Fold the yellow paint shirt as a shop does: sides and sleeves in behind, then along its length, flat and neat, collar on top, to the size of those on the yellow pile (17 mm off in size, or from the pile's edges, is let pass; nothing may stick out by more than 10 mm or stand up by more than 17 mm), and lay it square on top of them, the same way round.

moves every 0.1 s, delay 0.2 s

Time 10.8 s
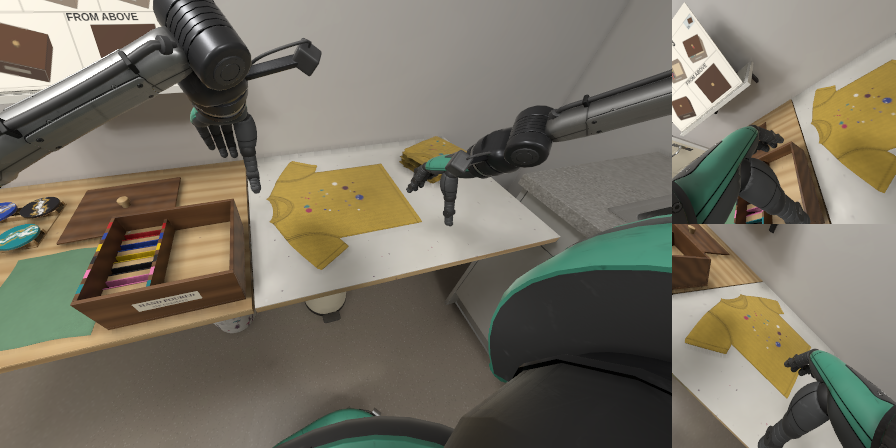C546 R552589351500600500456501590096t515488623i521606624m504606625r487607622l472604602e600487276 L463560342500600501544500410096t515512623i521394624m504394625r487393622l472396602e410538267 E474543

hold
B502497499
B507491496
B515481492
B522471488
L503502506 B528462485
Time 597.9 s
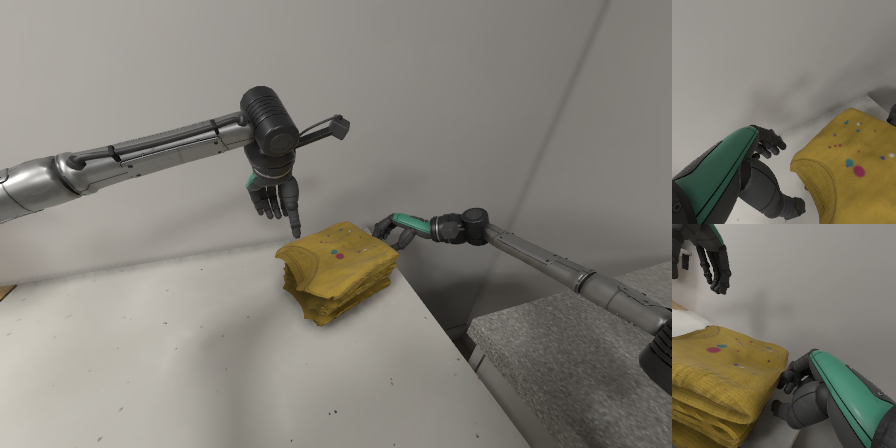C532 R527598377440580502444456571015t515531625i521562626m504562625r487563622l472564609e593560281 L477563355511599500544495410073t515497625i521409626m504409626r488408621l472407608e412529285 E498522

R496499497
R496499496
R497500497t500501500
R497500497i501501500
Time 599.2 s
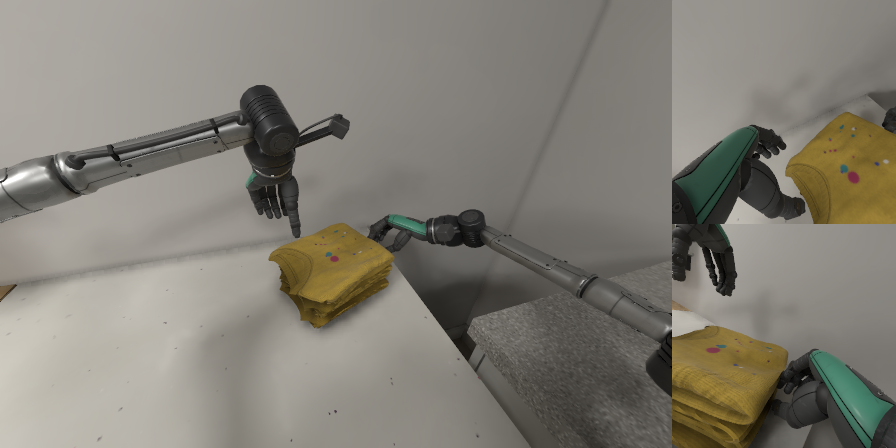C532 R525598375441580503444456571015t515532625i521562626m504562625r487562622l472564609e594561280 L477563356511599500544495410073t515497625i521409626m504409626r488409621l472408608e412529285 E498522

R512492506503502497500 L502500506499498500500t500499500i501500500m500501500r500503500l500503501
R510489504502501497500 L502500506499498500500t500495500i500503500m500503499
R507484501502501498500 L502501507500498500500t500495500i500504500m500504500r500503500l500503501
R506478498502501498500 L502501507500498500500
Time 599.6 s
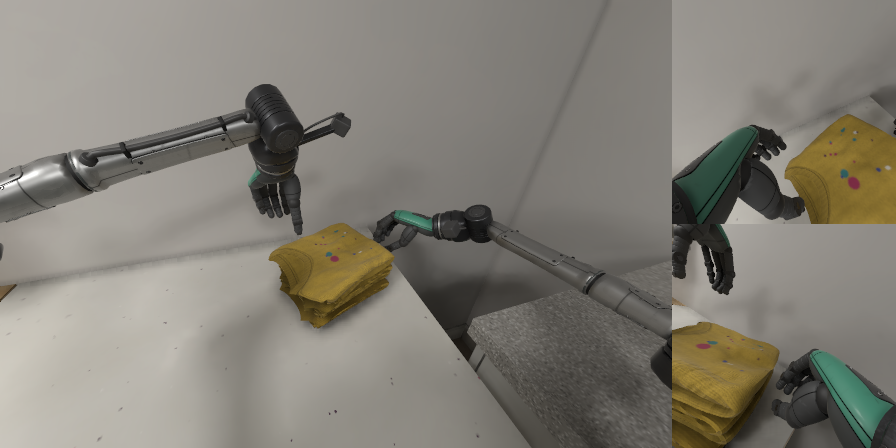C532 R530595378444582507444456570014t515532625i521561626m504561625r487562622l472564609e595559280 L477563358511599499546494412069t515495625i521410626m504411625r487412621l472410609e415529286 E498522

R507473496502502497500 L502501507500498500500t500497500i500504500m500504500r500504500l500503500
R507471494502502497500e515481493 L502501508499497500500t499500500i500499500m500501500
R505471492502502498500e515481492 L503502508499497500500t500495500i500502500m500501500r500503500l500503500
R504472488503502498500 L503503509499497500500t500499500m500502500l500501500
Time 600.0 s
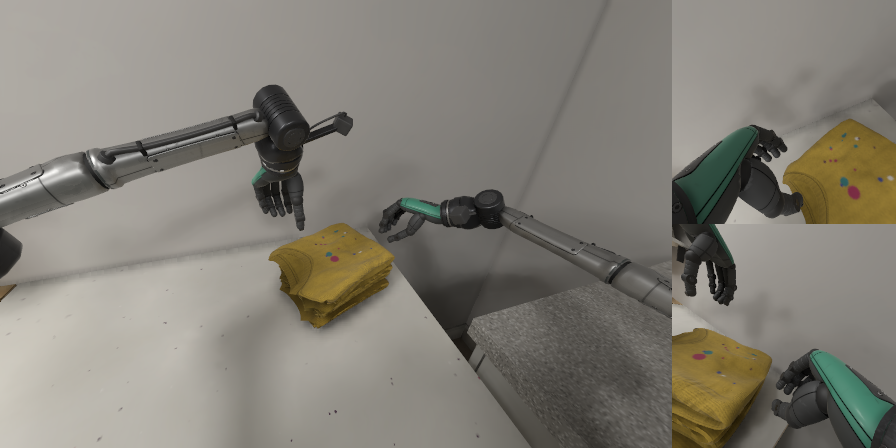C532 R532586377447584510444456570014t515532625i521561626m504561625r487562622l472564609e600554278 L478564361511599499549493413060t515490624i521414626m504416625r487416621l472414609e418529288 E498522

R502474483503502497500 L503503509500497500500t500496500i500504500m500505500r500503500l500503500
R499474478504502497500 L503503509500497500500t500498500i500504500
R497475474504502497500 L504503508499497500500t500496500i500504500m500504500r500504500l500503500
R495479471504502497500 L503504509499497500500i500505500l500502500
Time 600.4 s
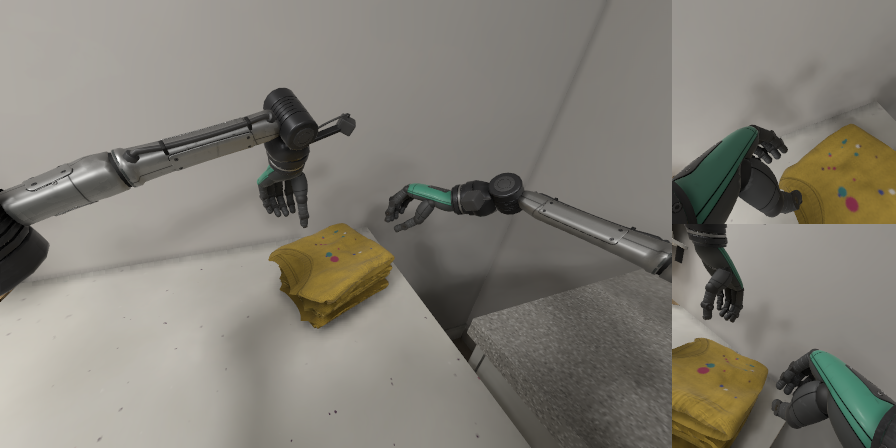C532 R533575371451585516445455570014t515532625i521561626m504561625r487562622l472564609e608547272 L480566365512599498553492415053t515487624i521418626m504420625r487419621l472418609e422530289 E498522

R494483470504502497500t500498500i501502500m500502500r500502500l500502500 L504505509499497500500t500497500i500501500
R493490471504502498500i500503500m500503500r500503500 L503505509500497500500t500499500i500502500
R492496472505502499500i500502500m500502500r500502500 L504505509500497500500
R490501471505502499500t500496500i500504500m500504500r500504500l500503500e512491481 L504505509499496500500
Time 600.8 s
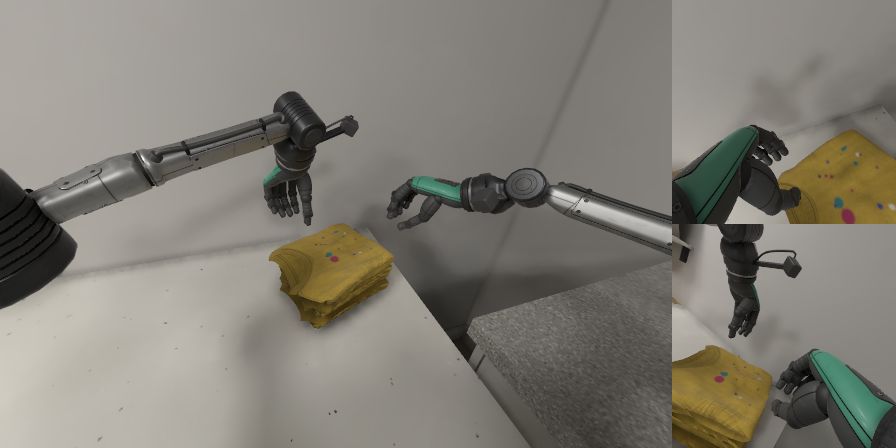C532 R531568359455586523445453569017t515531625i521563626m504563625r487563622l472566609e615542263 L481568369512599497556491418047t515484624i521421626m504422625r487422621l472419609e428530291 E498522

R487502469505502499500t500498500i500502500m500502500r500502500l500501500 L504506509499496500500
R485503469506502500500t500495500i500505500m500505500r500505500l500505500 L504505508500497500500
R484506469505502500500t500499500i500501500m500501500r500501500l500502500 L503505508500497500500
R482506471505502500500t500495500i500505500m500505500r500505500l500505500 L504505508
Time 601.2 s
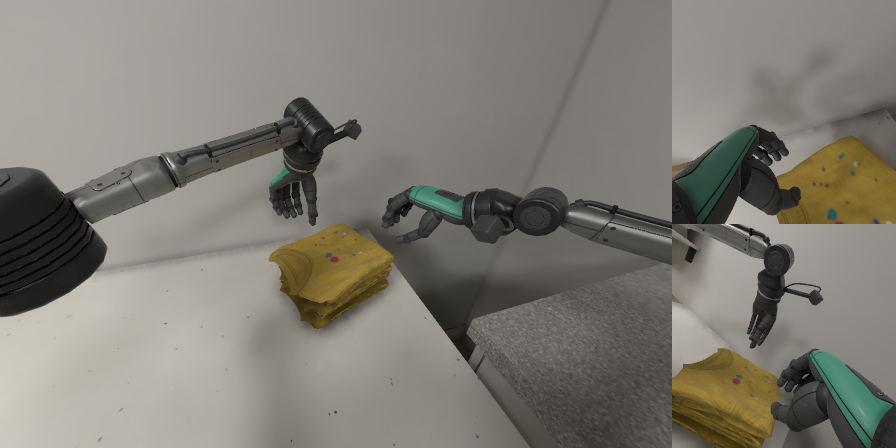C532 R526569346457584533447447566026t515527625i521567626m504567625r487568622l472570609e619539256 L483571373512599496561490421047t515484624i521422626m504422625r487422621l472419609e433531292 E498522

R481506474505502500500t500498500i500501500m500501500r500501500l500501500 L504507508499499500500
R481507478505502500500t500494500i500506500m500506500r500506500l500506500 L504508507499500499500
R481507482505502500500t500499500i500501500m500501500r500501500l501501500 L504508506
R480507486504501501500t500494500i500506500m500506500r500506500l501506500 L503509506
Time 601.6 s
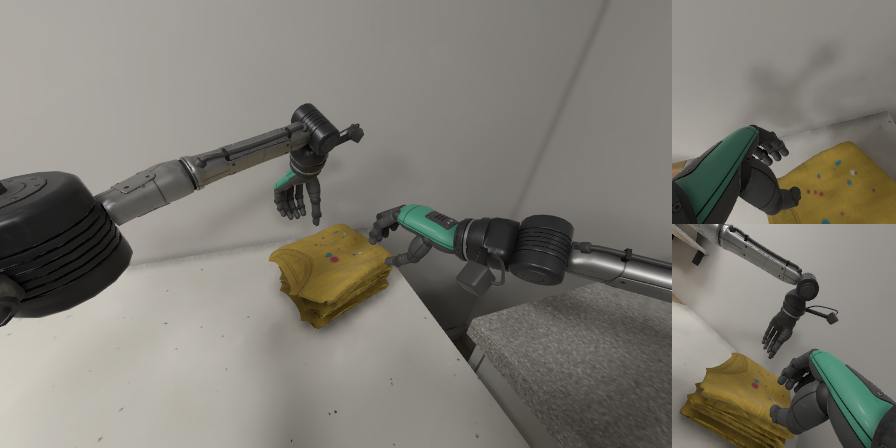C532 R519572337458582539449443565032t515523625i521570626m504570625r487571622l472573609e621543253 L484573376512599495562488422047t515484624i521422626m504422625r487422621l472419609e439533293 E498522

R480508489503500501500t500499500i500501500m500501500r500501499l500501500 L503509506500500500500
R481510490503500502500t500493500i500506500m500506500r500506499l500506500 L503509505499500499500
R482511491t500499500i500501500m500501500r500501500l500501500 L503508505
R483511492502500502500t500494500i500506500m500506500r500506500l500505500 L503508504
